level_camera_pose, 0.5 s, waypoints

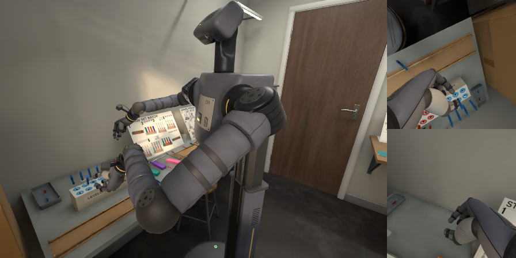R -445 380 963, -27 90 -33, -77 0 63, 5, tips 15 32 125, 15 61 125, 7 43 74, -10 40 66, -21 39 59. L -387 432 611, -91 22 35, -13 -96 27, 6, tips 15 -31 125, 15 -61 125, 6 -44 75, -10 -40 66, -22 -39 59. Base. Camera 603, 0 32 95, 100 -1 0
R389595491473590467423500563005t500500500i500500500m500500500r500500500l500500500 L403608403409522535487404527006t500500500i500500500m500500500r500500500l500500500 B500500500

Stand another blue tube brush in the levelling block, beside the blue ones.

R389595491473590467423500563006 L414615402420558515440421489006m500500499
